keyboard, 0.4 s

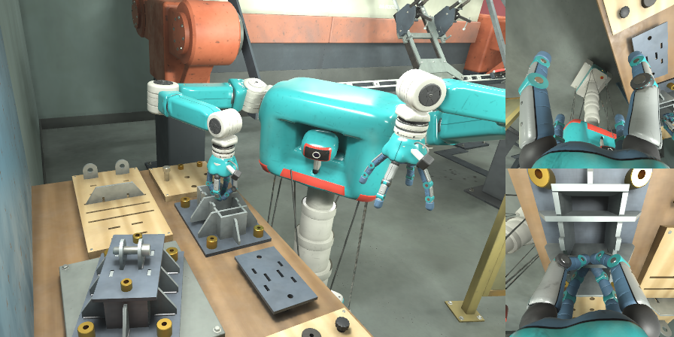R -51 547 969, -1 100 0, -95 -1 31, 5, tips 0 -8 122, 9 0 122, 0 10 122, -10 0 122. L 323 375 725, 0 100 0, -68 0 -73, 126, tips 0 73 123, 73 0 123, 0 -73 123, -73 0 123. Base. Camera 616, 3 43 90, 100 -7 0

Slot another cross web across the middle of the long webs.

R> a1 f10 x5
